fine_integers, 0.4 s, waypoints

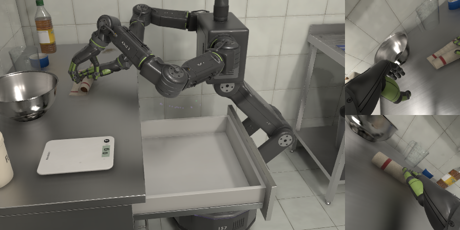R 562 14 889, 34 0 -94, 93 -12 34, 29, tips 56 104 73, 27 144 97, 4 153 102, -18 143 99, -40 125 82. L 578 251 1041, -1 0 -100, -100 1 1, 46, tips 15 -16 124, 21 -77 126, 4 -77 125, -13 -78 122, -28 -80 109. Base. Camera 379 1450 1572, -9 -86 -51, -99 10 -1
56221,1439,88882,21594,19119,3824,2940,5562,10423,7299,2659,14407,9662,436,15321,10156,-1773,14290,9897,-3990,12476,8250,57793,25111,104089,22084,-22284,-123,4608,1493,-1630,12450,2098,-7731,12567,377,-7746,12524,-1272,-7789,12170,-2804,-7951,10946,0,0,0

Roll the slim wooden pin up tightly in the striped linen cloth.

61197,811,87893,21816,19277,3715,2879,5516,10338,7406,2654,14297,9667,436,15293,10184,-1774,14445,9842,-3988,11793,9040,57811,25135,104086,22084,-22277,-117,4610,1510,-1671,12441,2094,-7726,12570,376,-7760,12530,-1269,-7795,12166,-2800,-7969,10944,-1,-2,-2
